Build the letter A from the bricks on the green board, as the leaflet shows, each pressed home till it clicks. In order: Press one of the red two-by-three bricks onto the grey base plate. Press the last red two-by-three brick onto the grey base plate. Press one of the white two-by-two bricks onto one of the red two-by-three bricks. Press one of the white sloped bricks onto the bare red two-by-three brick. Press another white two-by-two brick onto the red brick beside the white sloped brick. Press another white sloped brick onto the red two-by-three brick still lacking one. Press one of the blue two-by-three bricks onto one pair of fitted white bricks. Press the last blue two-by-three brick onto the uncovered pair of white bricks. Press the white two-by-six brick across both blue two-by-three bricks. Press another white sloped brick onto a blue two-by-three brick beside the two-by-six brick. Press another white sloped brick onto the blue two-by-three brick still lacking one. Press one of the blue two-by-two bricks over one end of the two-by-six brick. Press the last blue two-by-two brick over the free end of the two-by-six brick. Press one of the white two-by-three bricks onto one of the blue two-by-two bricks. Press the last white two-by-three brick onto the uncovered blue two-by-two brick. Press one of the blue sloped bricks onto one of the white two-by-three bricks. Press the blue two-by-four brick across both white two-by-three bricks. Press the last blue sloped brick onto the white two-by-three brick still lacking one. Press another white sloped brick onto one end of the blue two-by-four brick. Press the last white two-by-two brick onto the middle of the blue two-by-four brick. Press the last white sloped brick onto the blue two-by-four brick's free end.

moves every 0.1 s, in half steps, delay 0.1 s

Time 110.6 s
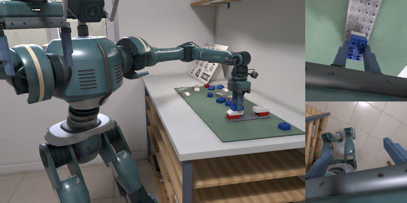C518 R441524375500600499431500428110e368486380 L591597499500600500518500402031e543539557

hold
L500502500500500500514
hold
hold
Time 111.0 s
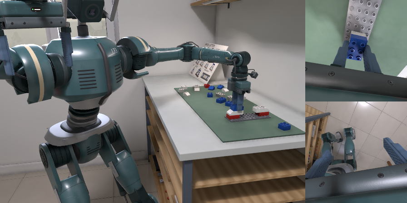C518 R441524375500600499431500427110e368486380 L591597499501600500518500402036e542539558

hold
L500496500
L500482500
L501464504
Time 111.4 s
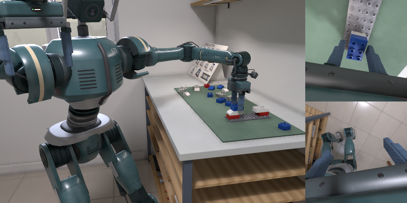C518 R441524375500600499431500427110e368486380 L591596499500600500518500402045e542539558

L500444517500496500500
L500430534500492500500
L499444564501486502500
L499470592501480502500
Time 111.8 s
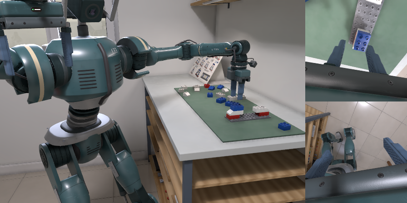C518 R441524374500600499431500427110e368486380 L591584505501600500522500402045e541537560

L499494603498478501500e451492552
L498512604498478501500e449492546
L498524602500478500500e451494542
L500530600500478500500
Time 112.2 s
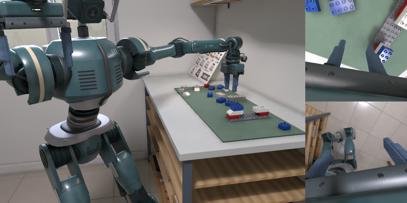C518 R441524375500600499431500428110e368487380 L591584530500600500540500408045e528535572

L499536599500478500500
L498544597501478502500
L499548592500480500500
L501548580502482499500
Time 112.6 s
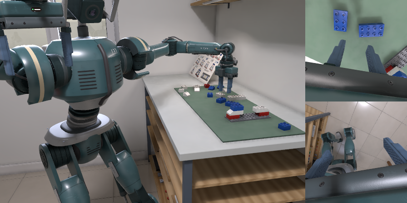C518 R441524375500600499431500428110e368486380 L591592550499600500553500415045e522533577

L500542559502488499500
L500534534500494500500
L500520514500496500500
hold
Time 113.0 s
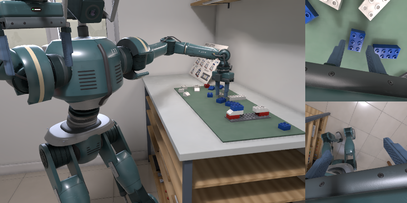C518 R441524375500600499431500427110e368486380 L591600561500600500560500420045e519532578

L500500500
hold
L500502500
L502518499
L503532498500502500500
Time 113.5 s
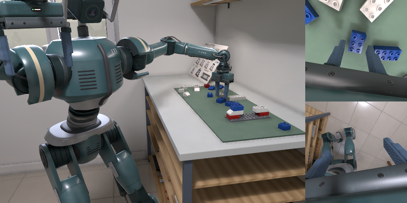C518 R441524375500600499431500427110e368486380 L591601561500600500560500420045e519532578

L502532499
L499524498
L500514500
L500504500
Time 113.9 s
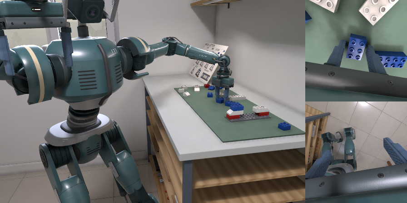C518 R441524375500600499431500427110e368486380 L591607561500600500559500419045e520533577

hold
hold
L500500500500500500460
L500500500500500500460
L500500500500500500461
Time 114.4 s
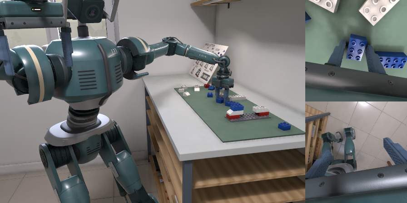C518 R441524375500600499431500427110e368486380 L591608561500600500559500419038e520533577

hold
L500496500
L500484497
L504470492500502500500e497506502
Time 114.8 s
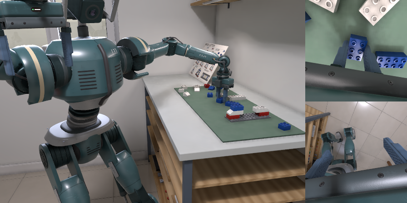C518 R441524375500600499431500427110e368486380 L591607561500600500559500419031e520533577

L513454476500506500500
L522444455500510500500
L531448436500514500500
L539460423500518500500
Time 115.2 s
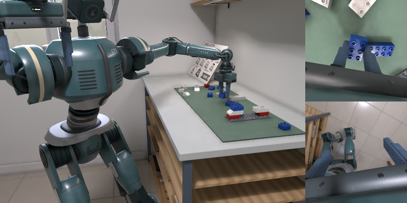C518 R441524375500600499431500427110e368486380 L595596553500600500555500416031e524534575

L542470417500520500500
L542476414500520500500
L544482413502520499500
L544490413502522499500
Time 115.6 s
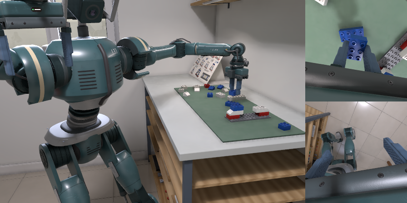C518 R441524375500600499431500427110e368486380 L602591537500600500543500410031e533536568

L544496413500522500500
L544500413500520500500
L543508416500518500500
L539514423499518498500
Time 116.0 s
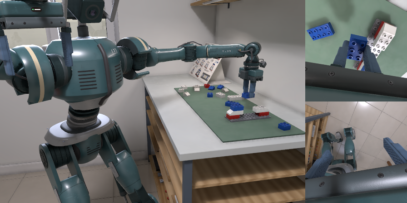C518 R441524375500600499431500427110e368486380 L612590518499600501528501404031e546540553

L528520443500514497500e526502450
L517522466500508497500
L510514486
hold
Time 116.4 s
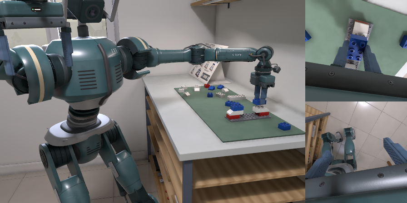C518 R441524375500600499431500427110e368486380 L618594504500600501518501402031e552541541

L500500500
hold
hold
L501508502
L501514502500500503500
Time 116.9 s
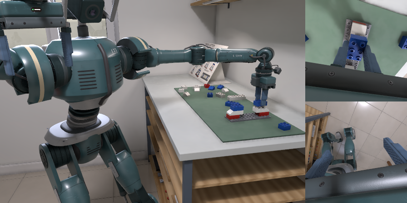C518 R441524375500600499431500427110e368486380 L619594504501600500518500402031e552541541

L498512501
L496504501
L496502501
L499502498
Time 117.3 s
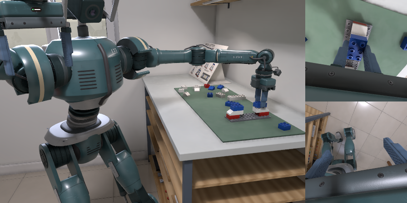C518 R441524375500600499431500428110e368486380 L618596504499600500518500402031e552542540

L502502499
L501506502
L501516502
L500528500501500502500
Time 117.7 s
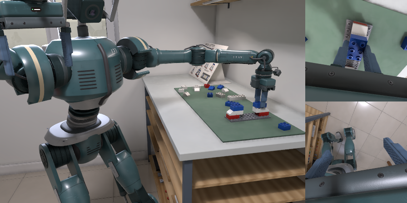C518 R441524375500600499431500427110e368486380 L618596504499600500518500402031e552542540

L502532499501500504500
hold
L501516502501500502500
L501504502500500500500
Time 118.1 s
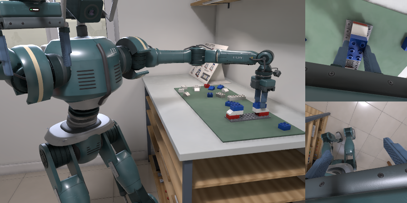C518 R441524375501600499431500427110e368486380 L618597504499600500518500402031e553542540

L500502500
L500500500
hold
hold
L500500500502500499514
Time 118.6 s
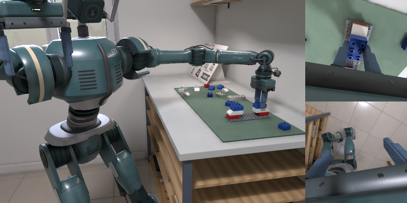C518 R441524375500600499431500428110e368486380 L618597504499600500518500402031e552542540

hold
hold
hold
L501492502
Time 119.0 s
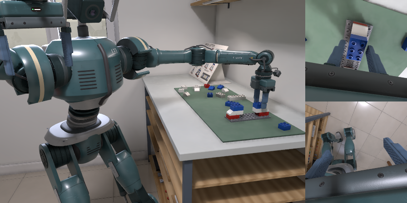C518 R441524375500600499431500428110e368486380 L618597504500600501518501402045e552542540

L501476502
L499454506
L498432511
L498428531500502500500
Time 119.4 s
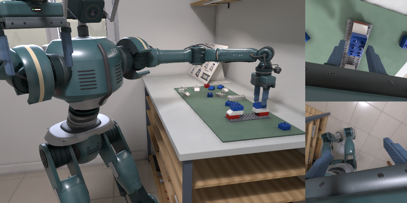C518 R441524375500600499431500427110e368486380 L618590505500600501518501402045e552539541

L497440558
L496470581
L494504592500502500500
L494526595
